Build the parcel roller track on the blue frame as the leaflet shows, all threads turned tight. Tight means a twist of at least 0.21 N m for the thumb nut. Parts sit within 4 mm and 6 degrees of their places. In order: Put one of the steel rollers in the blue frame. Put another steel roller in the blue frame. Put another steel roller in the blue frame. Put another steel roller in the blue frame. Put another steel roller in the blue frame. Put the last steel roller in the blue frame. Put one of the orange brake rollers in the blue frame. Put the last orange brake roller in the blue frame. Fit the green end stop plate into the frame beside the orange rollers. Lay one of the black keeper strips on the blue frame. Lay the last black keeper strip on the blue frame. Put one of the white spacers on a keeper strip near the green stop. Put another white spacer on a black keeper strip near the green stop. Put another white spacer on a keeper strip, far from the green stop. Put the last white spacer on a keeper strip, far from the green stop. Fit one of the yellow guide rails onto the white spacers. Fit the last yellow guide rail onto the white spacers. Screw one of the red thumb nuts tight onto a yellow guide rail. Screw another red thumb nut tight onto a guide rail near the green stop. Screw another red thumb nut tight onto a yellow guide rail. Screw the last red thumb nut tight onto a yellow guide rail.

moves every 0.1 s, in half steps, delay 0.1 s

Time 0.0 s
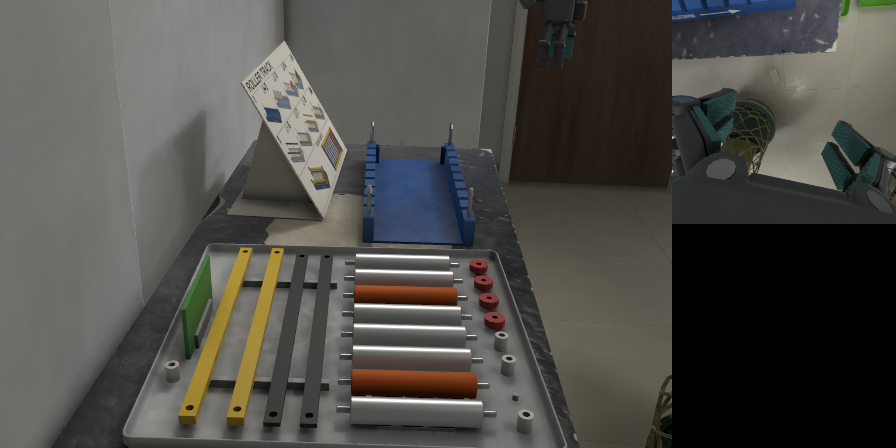C524 R617582643500600500542500591112e700453592

hold
B500500503
B500500509
B500500518
B500500528
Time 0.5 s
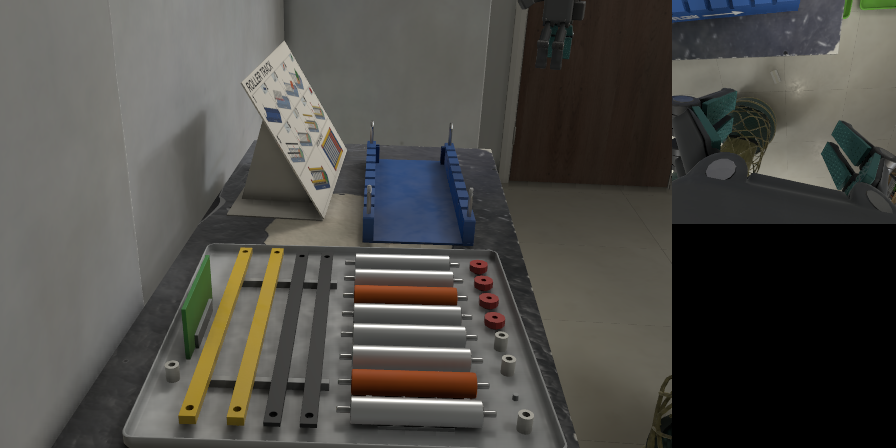C524 R615582641500600500540500592112e699453592

R497500498 B500500537
B500500545
R500500497 B500500552
B500500559
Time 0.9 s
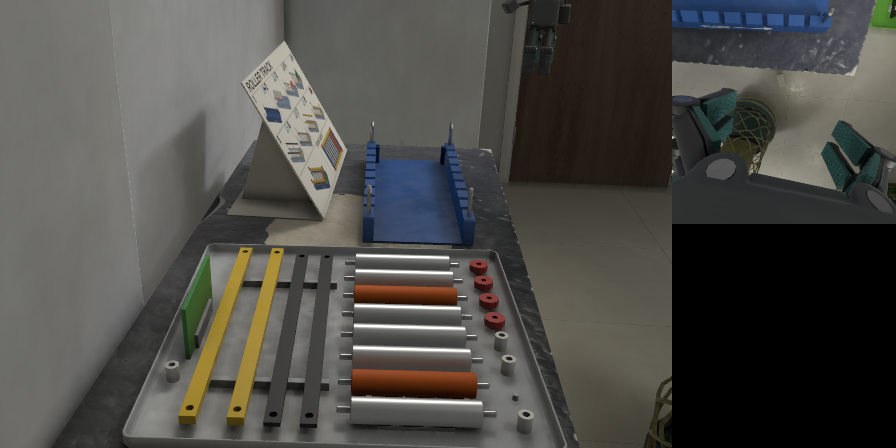C524 R603582627500600500529500596112e693453589

B500500565
R498500499 B500500571
B500500574
B500500577
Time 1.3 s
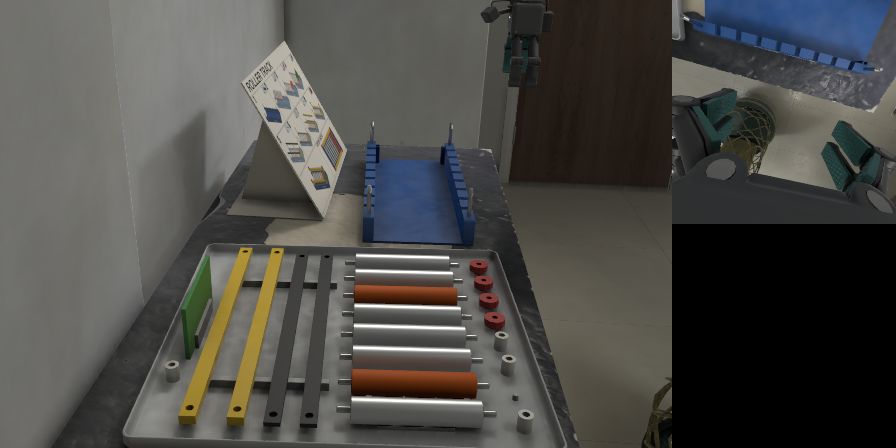C524 R587583599500600500509500600112e683453581

R501498498 B500500580
B500500581
B500500581
B500500578
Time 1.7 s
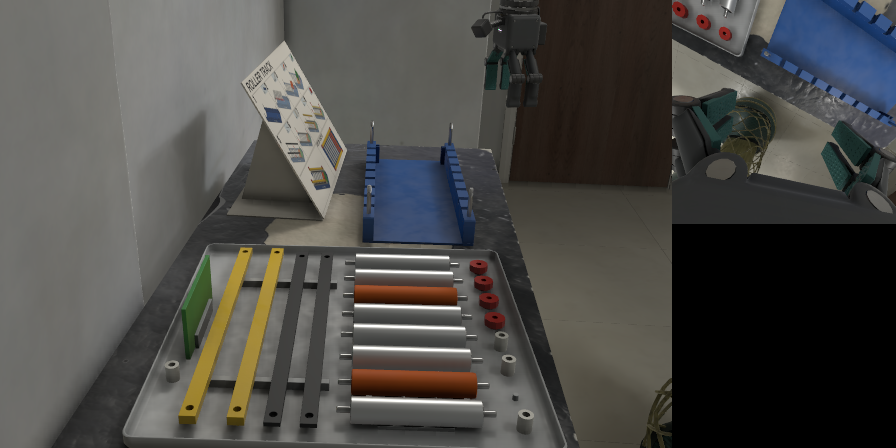C524 R576582563500600500484500599112e674453568

B500500576
B500500573
B500500568
B500500564
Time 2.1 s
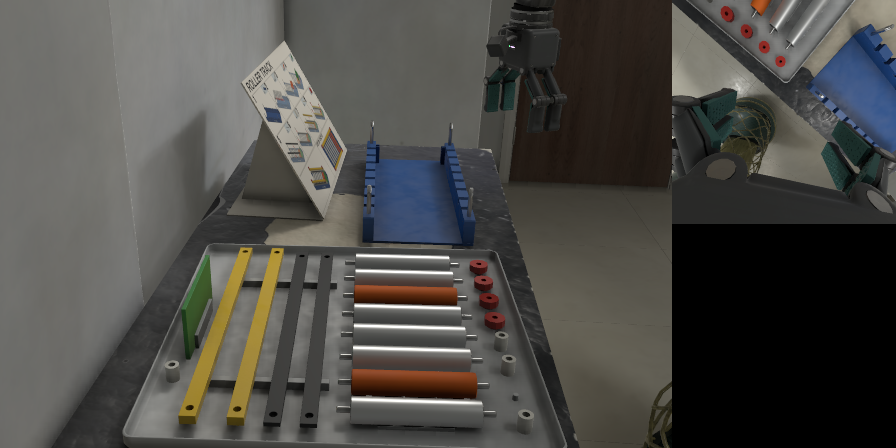C524 R574582527500600500462500592112e668453555

B500500557
B500500550
R500500503 B500500542
B500500534
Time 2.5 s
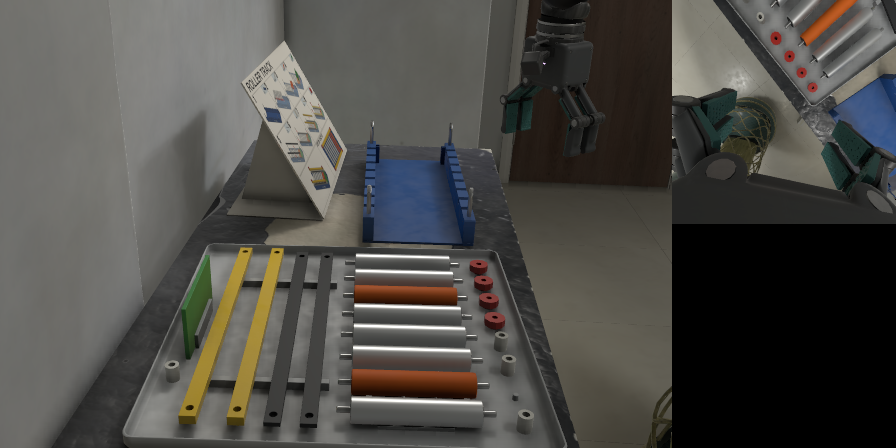C524 R578582501500600500447500585112e666453543

B500500525
B500500516
R500500503
B506500501
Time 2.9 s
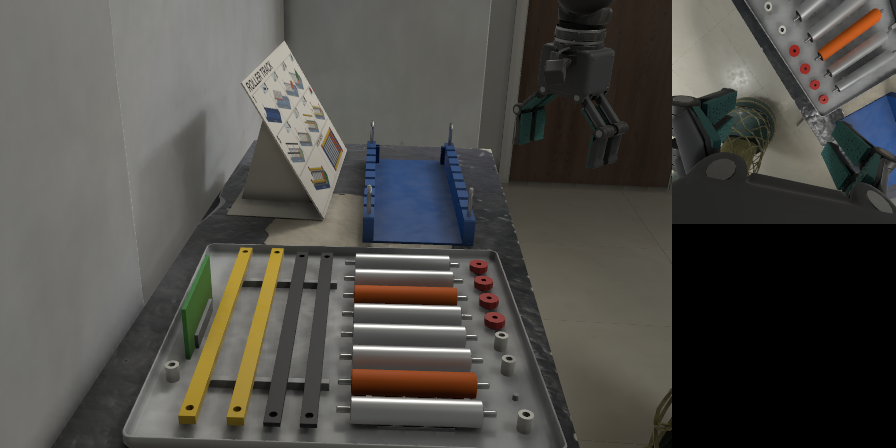C524 R580582492500600500441500581112e665453539

B517500499
B530500499
B542500498
B550500498
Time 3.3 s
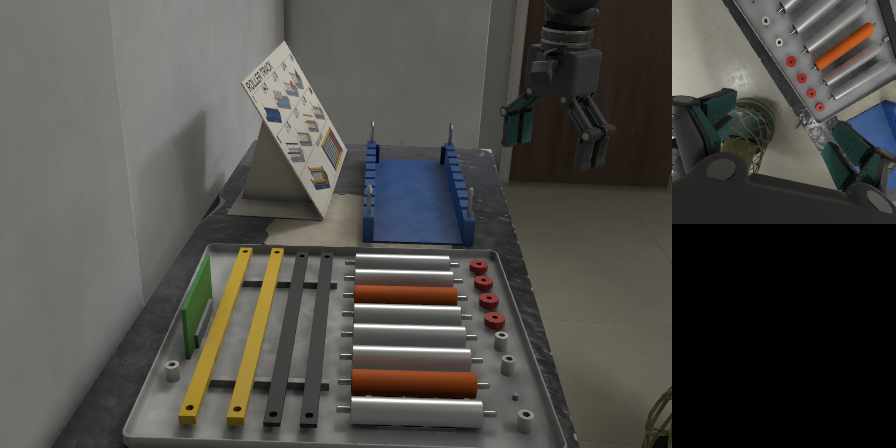C524 R573582487500600500441500581112e659453535

B557500498
R498500499 B561500498
B562500498
B561500498
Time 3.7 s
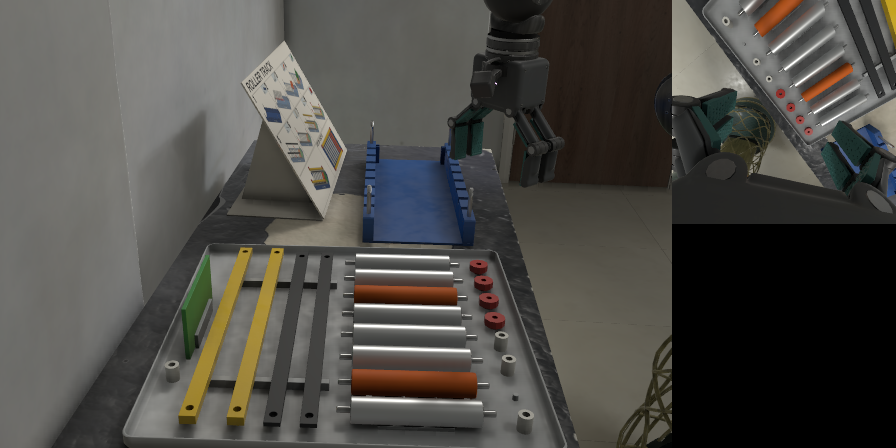C524 R552583473500600500442500581112e640453521

B556500499
B547500499
B536500499
B525500499
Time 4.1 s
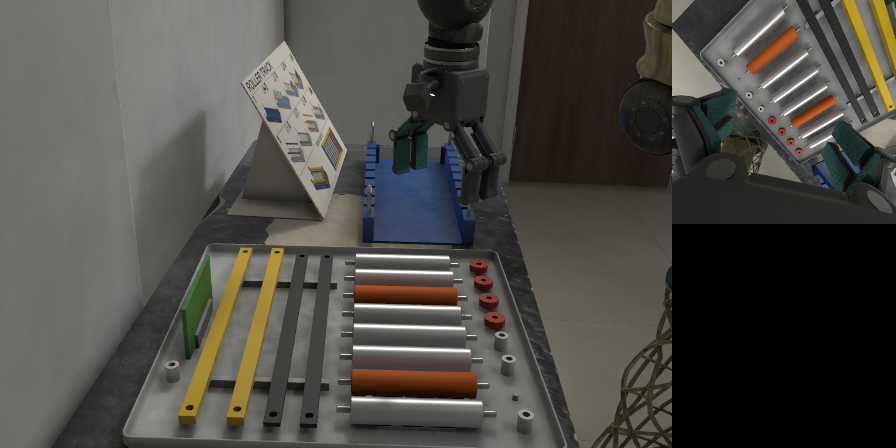C524 R533583460500600500442500582112e620453507

B512500499
B503500495
B500500484
B500500470
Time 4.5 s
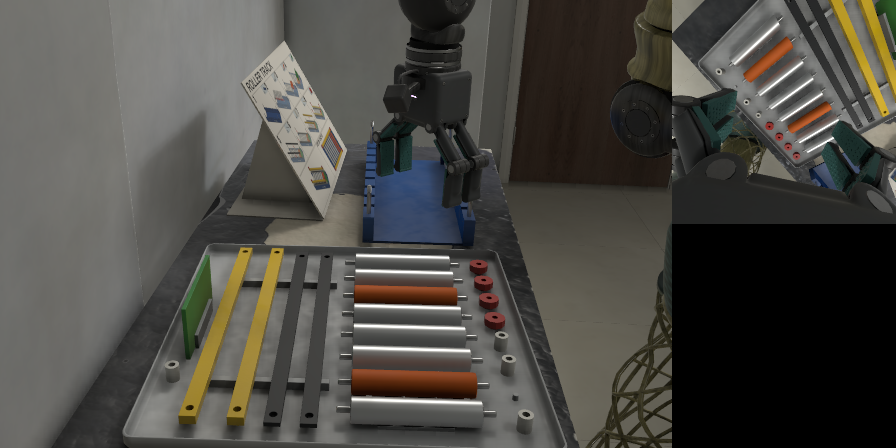C524 R529582459500600500443500582112e615453504

R499502502 B500500458
R500500503 B500500447
R500498503e505500494 B499500437
B500500432
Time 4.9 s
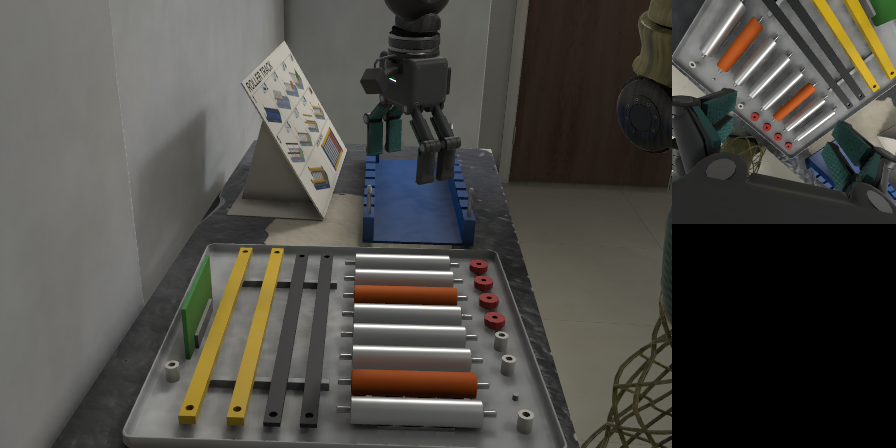C524 R524582481500600500455500589112e615453511

B500500428
R500500500 B500500426
B500500427
B501500431
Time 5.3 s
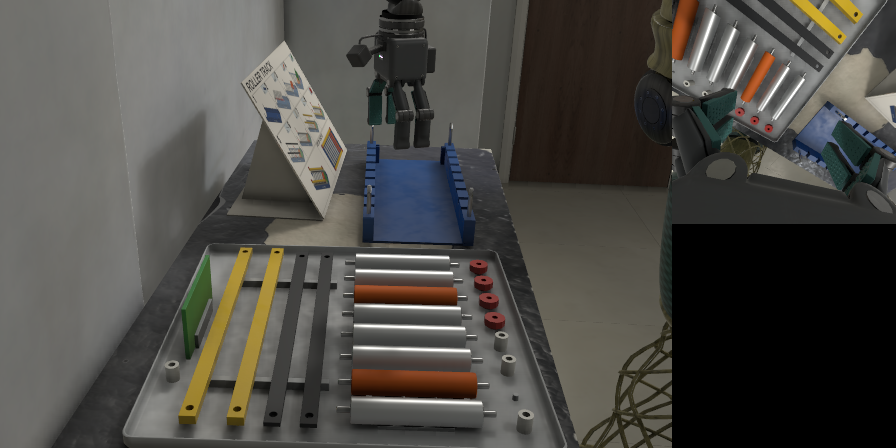C524 R524582515500600500476500597112e620453524

B501500437
B500500447
B500500458
B500500470
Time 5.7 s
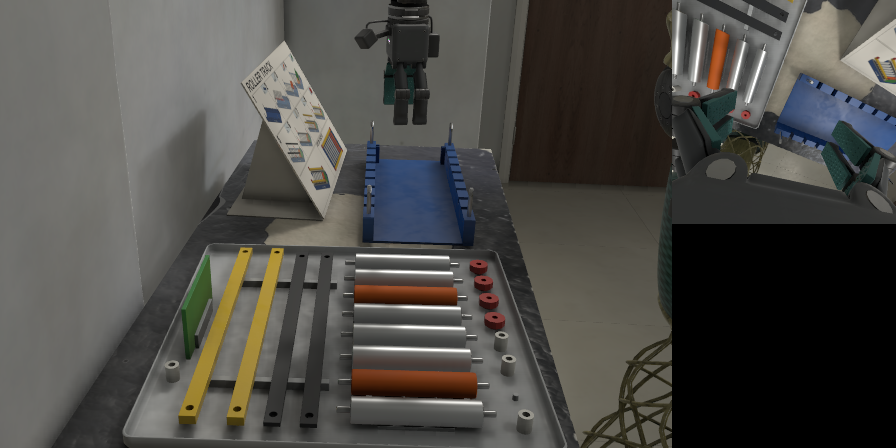C524 R529582543500600500494500600112e625453534

R498500496 B500500483
Re499500504
R498500496
R500500497
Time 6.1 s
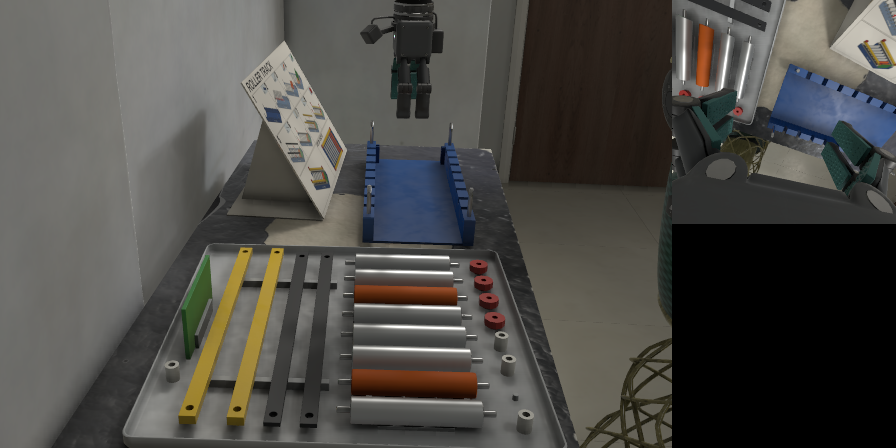C524 R531582549500600500498500600112e627453538

hold
hold
hold
R499504494500500500460
R498510486500500500460
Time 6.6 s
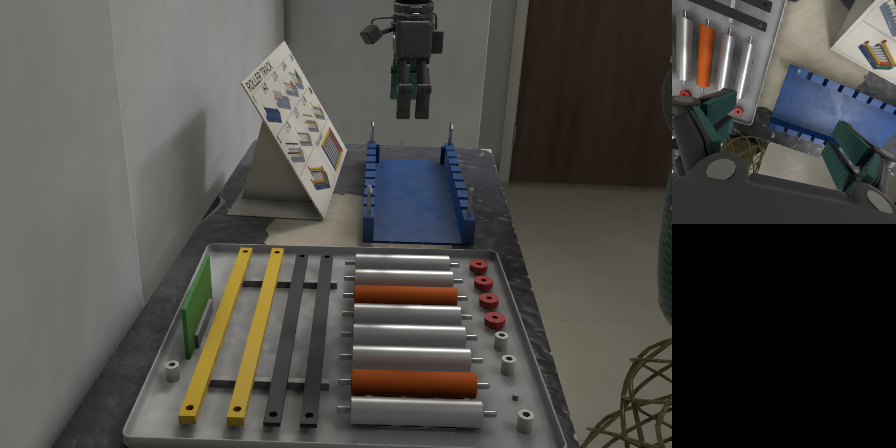C524 R531582548500600500498500600112e627453538

R498526469500502500460
R496540450500502500460
R494552434500502500470
R492560425500504500500
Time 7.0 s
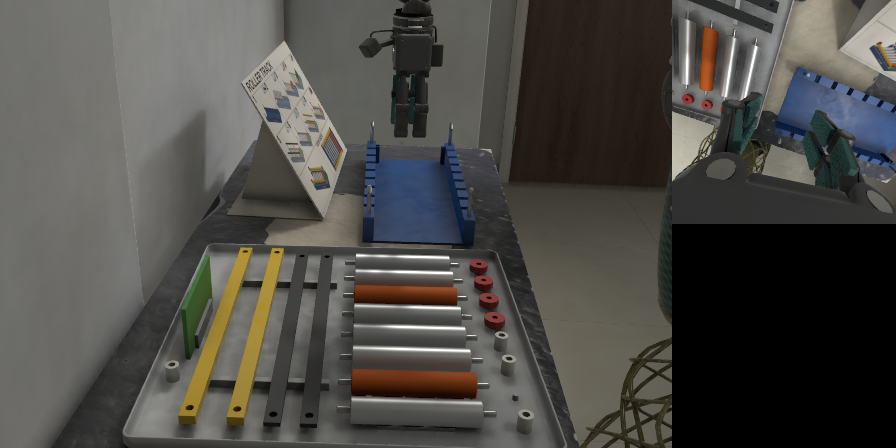C524 R530588542500600500499500600056e624454534

R492566425500504500500e454520481
R491568427e449520492
R494574436499502502500e442522502
R494578446e440526498
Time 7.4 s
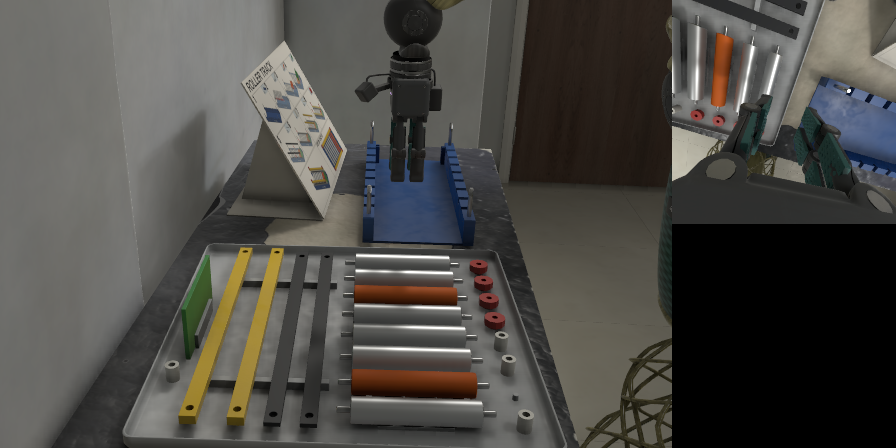C524 R529602526500600500501500600042e614459528

R495576462499502502500e441530489
R498570479
R500556490
R501542498
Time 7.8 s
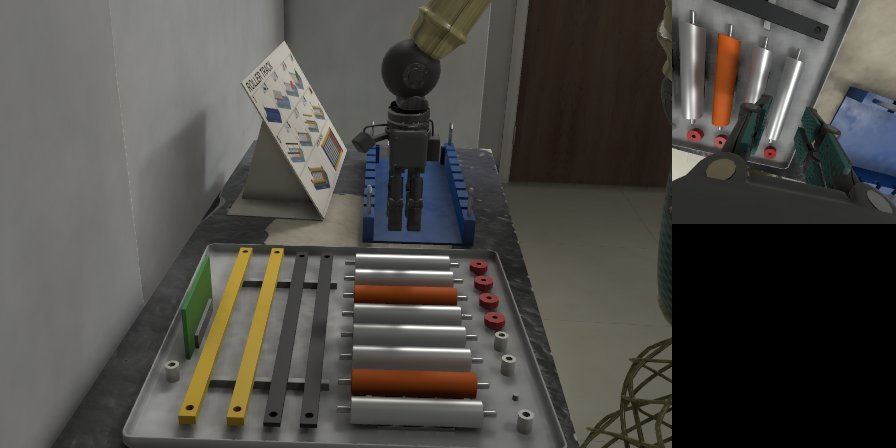C524 R528619517500600501503499600042e601465525

R500526500
R500514500
hold
hold
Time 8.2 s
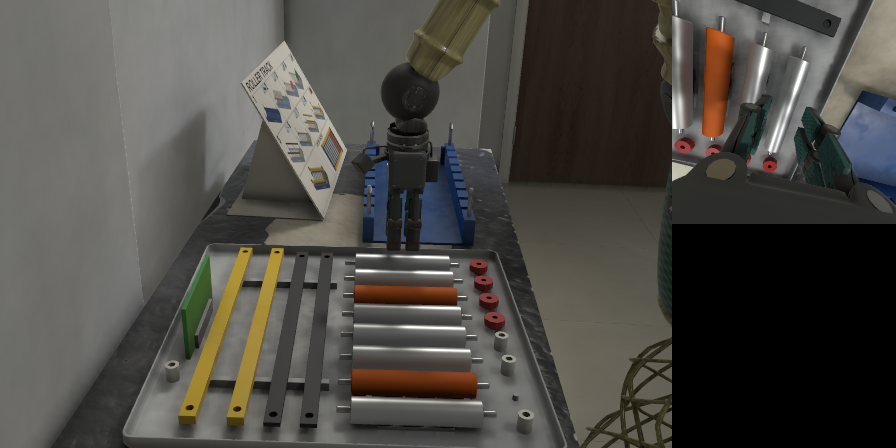C524 R528626517500600500503500600042e596468524

hold
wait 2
R502504501
R502510501
R502524501
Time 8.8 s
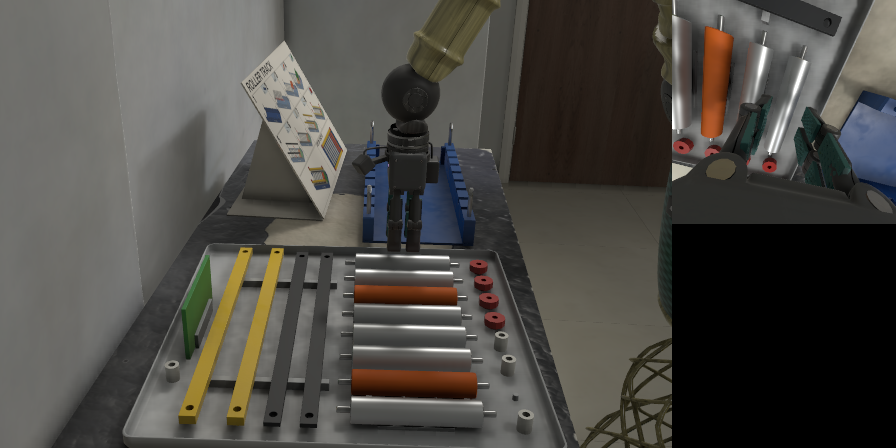C524 R528626517500600500503500600042e596468525

R502538501
R502542501
R500538500
R501526498
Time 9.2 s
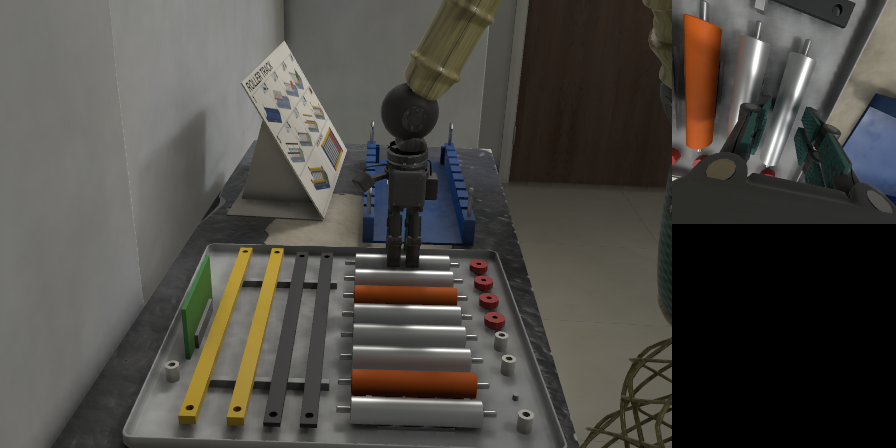C524 R528634517500600500503500600042e590472524

R501514498
hold
hold
hold
R500500500500500500460
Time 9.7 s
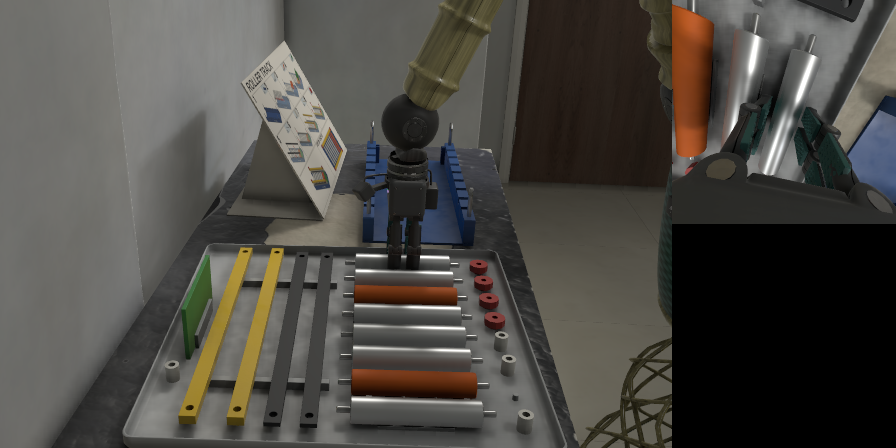C524 R529637517500600500503500600042e587474524

R500500500500500500460
R500500500500500500460
hold
R500494500
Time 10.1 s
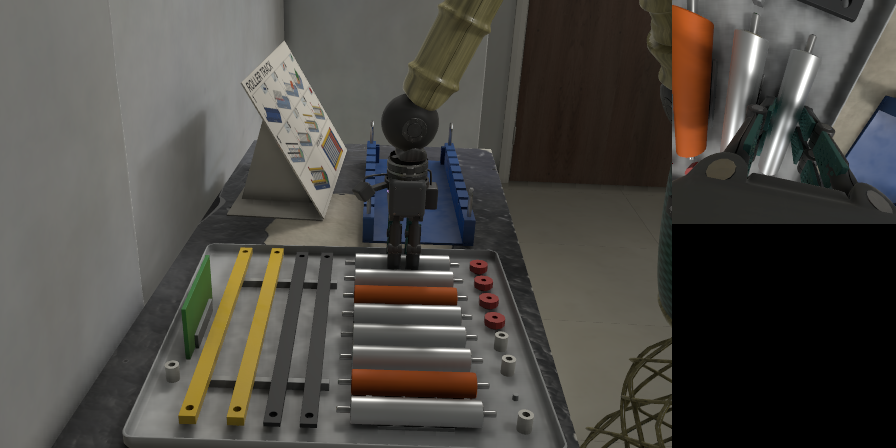C524 R529637517500600500503500600031e587474524

R500486500
R500470500
R500450500
R503432510
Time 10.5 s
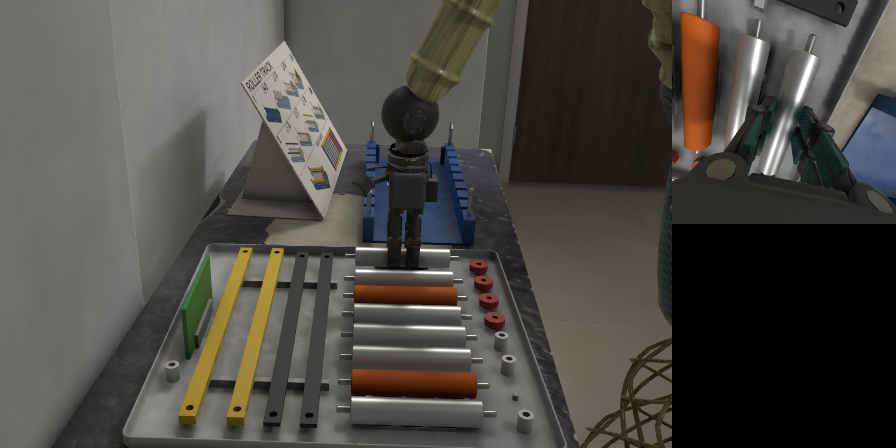C524 R528633517500600500503500600031e590472524

R504418525
R508420547
R511432573
R513450591
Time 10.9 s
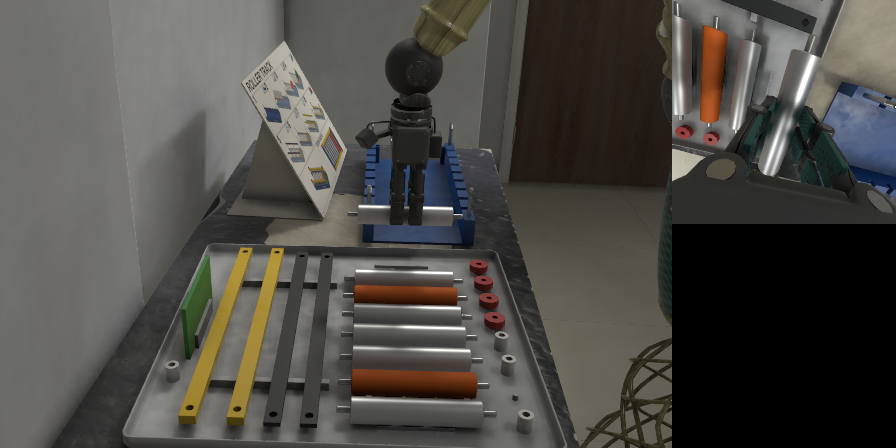C524 R530616525499600500503500600031e602464530

R514464599501502498500
R515476602
R514484604
R514490607
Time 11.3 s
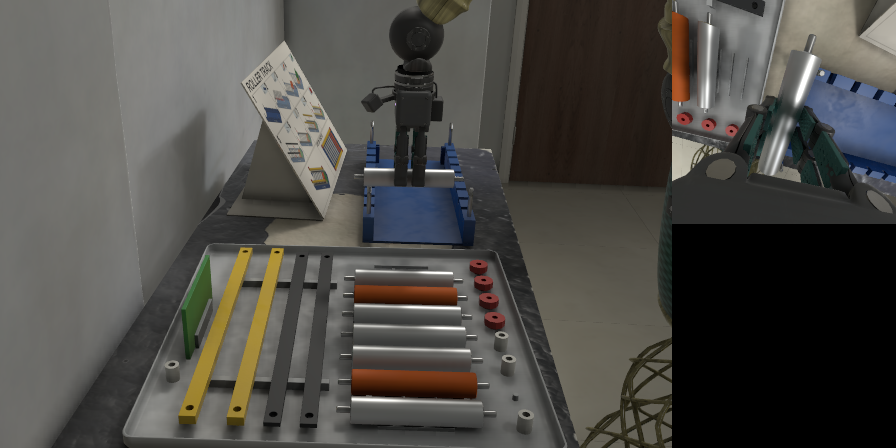C524 R532609547500600500504500600031e609458544

R516494608
R517498606
R515500605
R514500607
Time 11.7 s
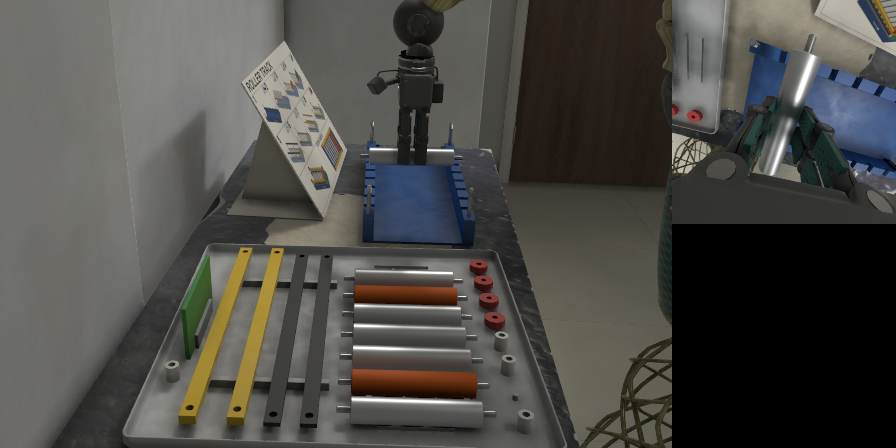C524 R535608570500600500504500600031e612457559

R514500607501502498500
R516502608e504506555
R514504607e503508554
R514512604502500501500e500510557
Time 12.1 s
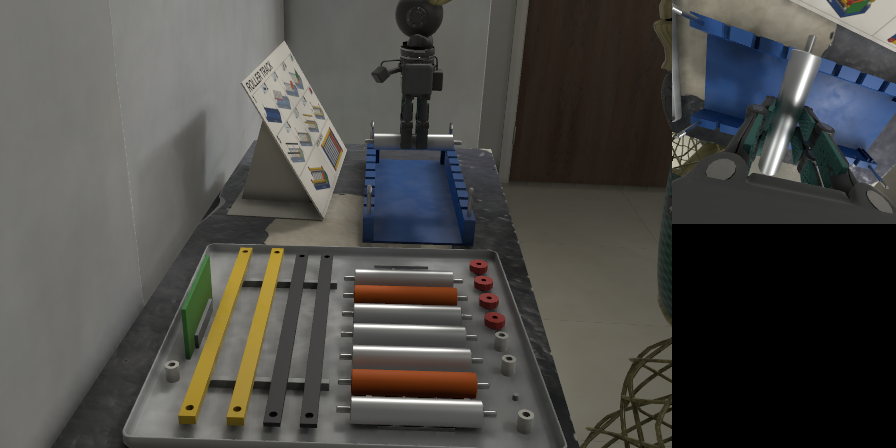C524 R538608594500600499504501600031e613458574

R514520604e495516561
R512532593e485520558
R510544574e474524553
R508550550503502500500e466526540
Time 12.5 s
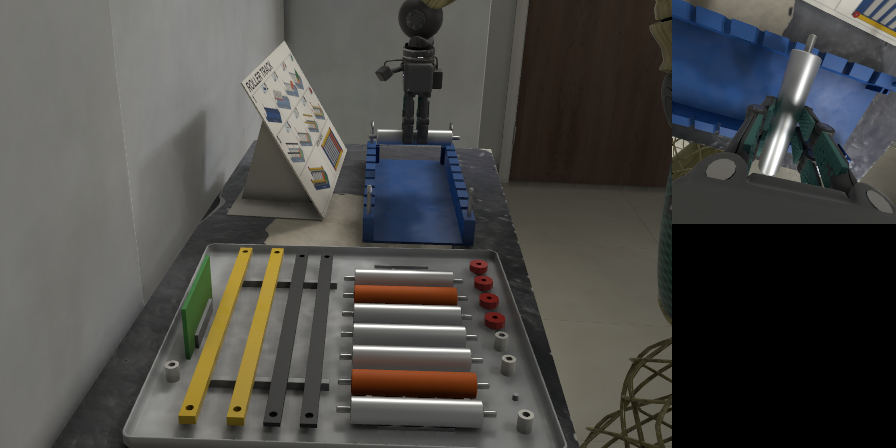C524 R541613615500600499504501600031e612461588

R503550527e465524524
R500538510e470518510
R499520502
R501508498
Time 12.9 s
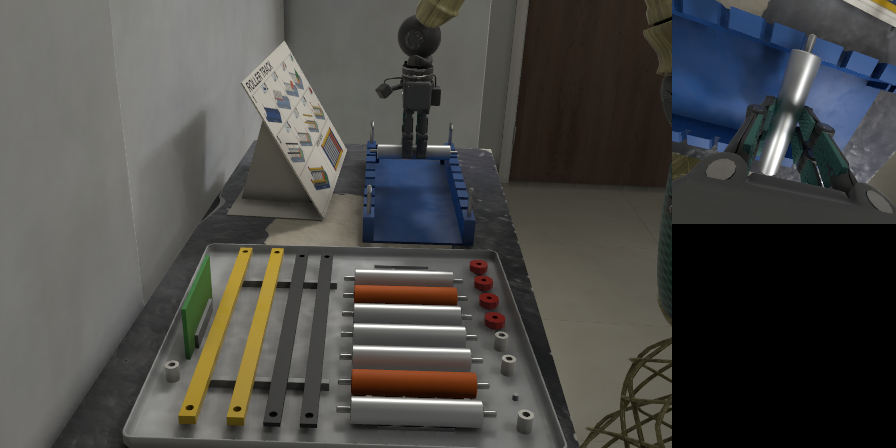C524 R541623620500600500505500600031e606466595

R501502498
hold
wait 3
R500504500
R500514500
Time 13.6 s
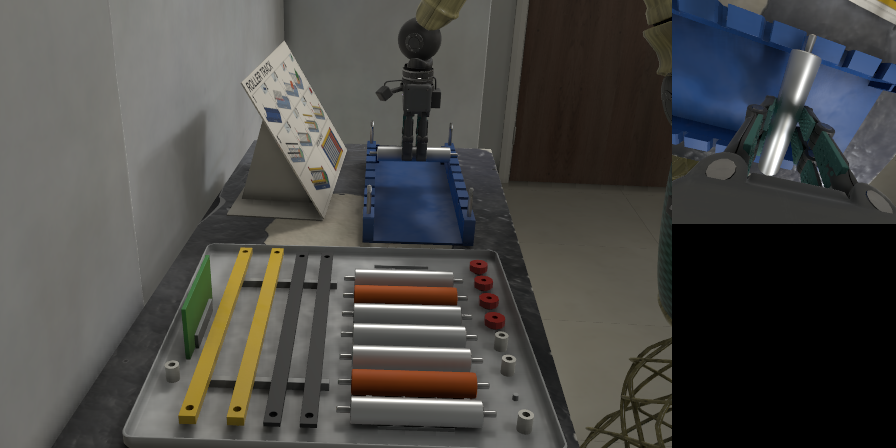C524 R541624620500600500505500600031e604466595

R499524502
R499530502
R500526500
R501514498
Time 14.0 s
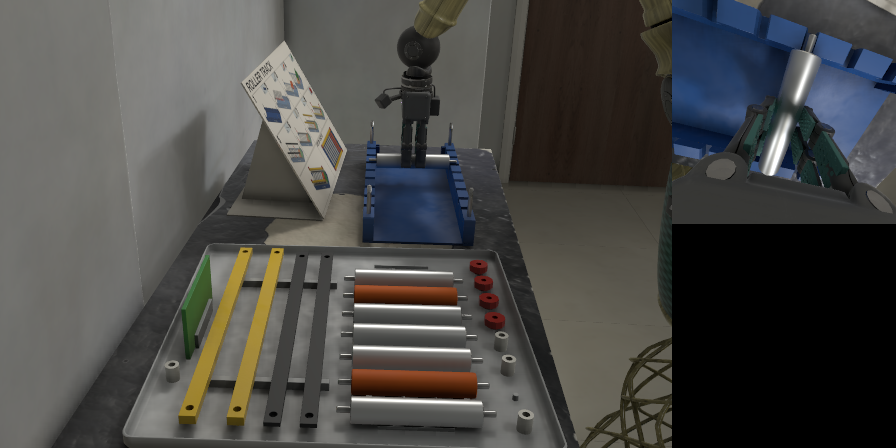C524 R541629621500600500505500600031e601469596

R501504498
hold
hold
R500500500500500500510
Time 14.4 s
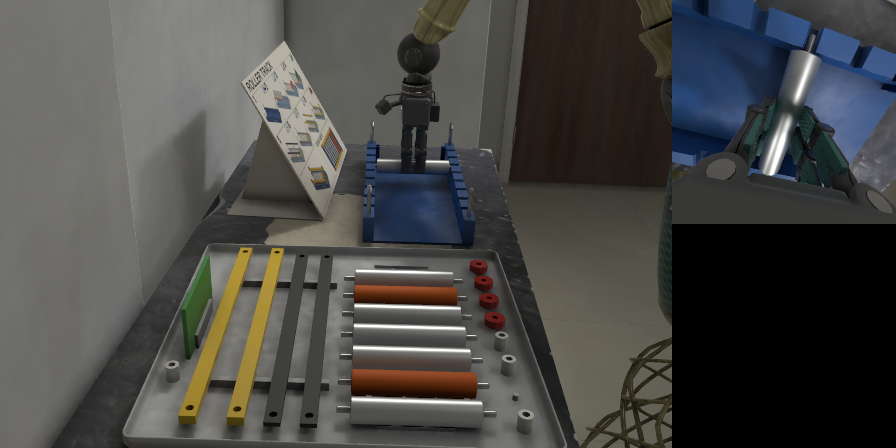C524 R541631620500600500505500600031e599470597

R500500500500500500505
hold
hold
R501494498
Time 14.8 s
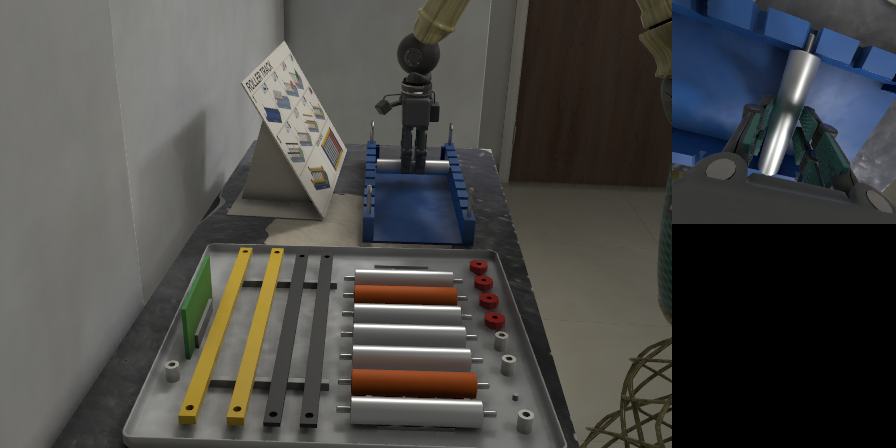C524 R541631621500600500505500600036e599470597

R501486498
R500470497
R499448494
R497440473
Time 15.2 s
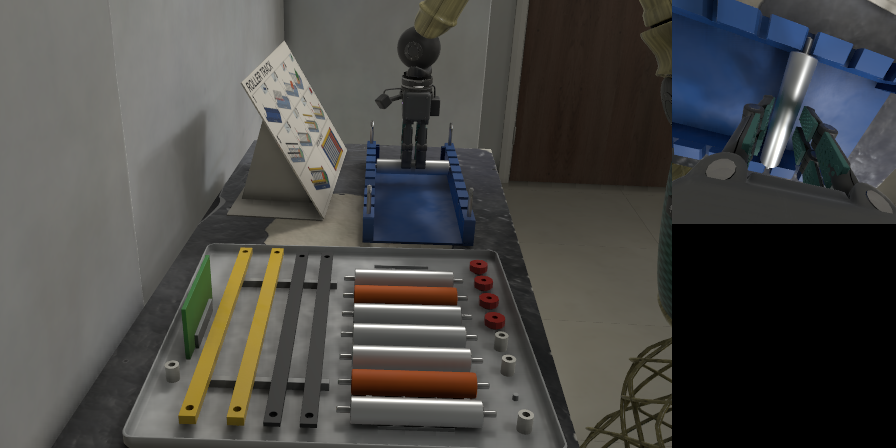C524 R541627620500600500505500600036e601469596

R493448438
R487464409
R486480396
R487492392500498500500
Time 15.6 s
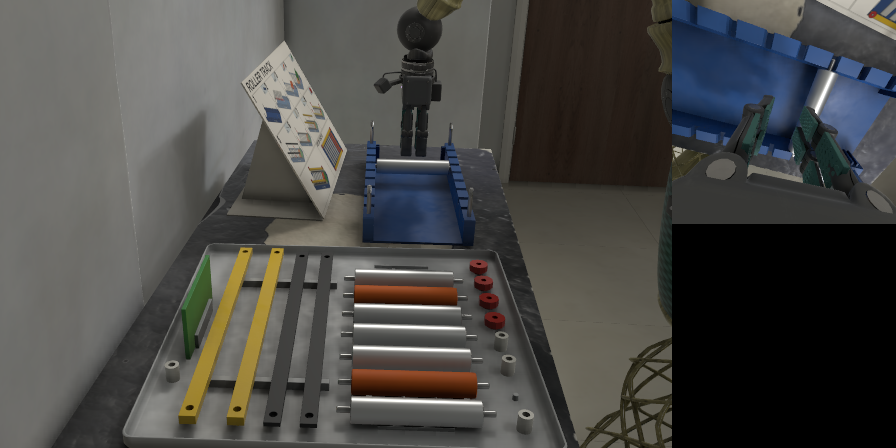C524 R539617605500600501505499600036e607462585

R487498392
R486500391
R486500391
R486500391
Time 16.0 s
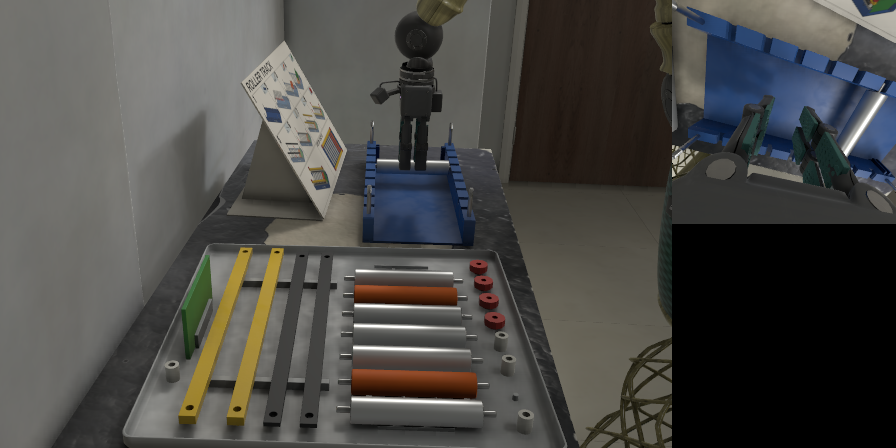C524 R537616582500600501504499600036e605460569

R486500391
R486500391
R486500391
R486500391
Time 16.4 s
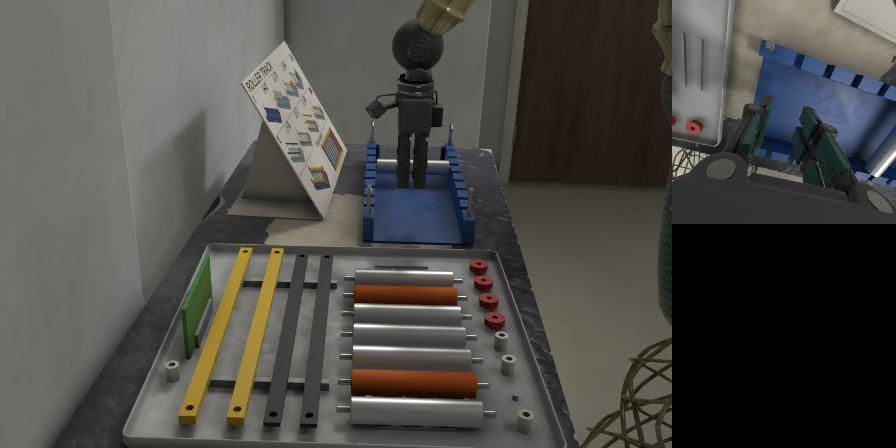C524 R534616558500600501504499600036e604460553

R486500391497498500500
R486500391
R486500391
R486500391
